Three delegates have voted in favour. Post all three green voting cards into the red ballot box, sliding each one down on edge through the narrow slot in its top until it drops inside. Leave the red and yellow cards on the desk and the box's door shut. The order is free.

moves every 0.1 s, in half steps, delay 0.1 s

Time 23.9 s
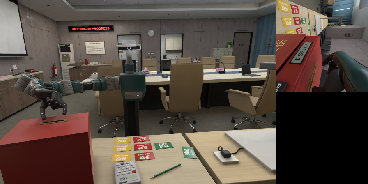C513 R407561408531565430595486529043t515507624i515587625m506543574r490541564l479539557e376552508

Rr500500502l500500502
Rr500499501
Rr500499501
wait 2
R512478499
R524458496498498502500
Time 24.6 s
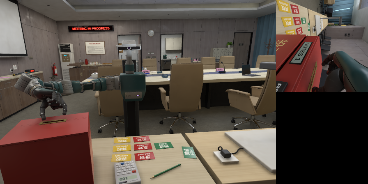C513 R407561408531565430595486529043t515507624i515586625m506543574r490540566l478539559e377551508

R551450490485494507500
R573460487473488514500
R595472489458480523500
R607484492448474528500
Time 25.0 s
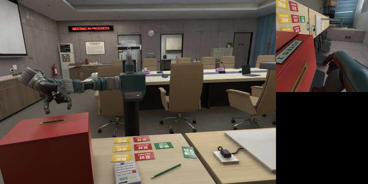C513 R418552405531558425593497536043t515507624i515586625m506543574r490540566l478539559e380549505

R610498498441472532500
R606506504439470534500
R602512510437468535500
R595516513437468535500
